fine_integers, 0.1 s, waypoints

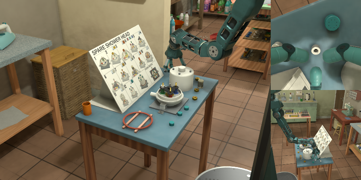R 406 -333 30, 0 0 -100, -35 94 0, 24, tips 0 -20 136, 17 10 136, -18 10 136. Base. Camera 302 1232 766, 18 -86 -48, -98 -19 -2
40629,-33308,2992,5598,-30891,-1,2394,0,-2027,13605,1741,1005,13608,-1769,1021,13634,0,0,0

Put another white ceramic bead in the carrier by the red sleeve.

40621,-33296,1021,5774,-30926,9,2437,0,-2042,13617,1757,983,13529,-1765,988,13553,-30,0,-1
